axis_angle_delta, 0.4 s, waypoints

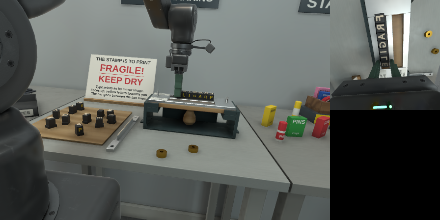R 575 -192 105, 0 0 -100, -100 4 0, 27. Base. Camera -85 -207 251, 95 8 -31, 10 -99 6

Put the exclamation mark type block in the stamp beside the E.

position: -0.1 0.2 2.7; rotation: 0.02 0.06 1.00 1.0
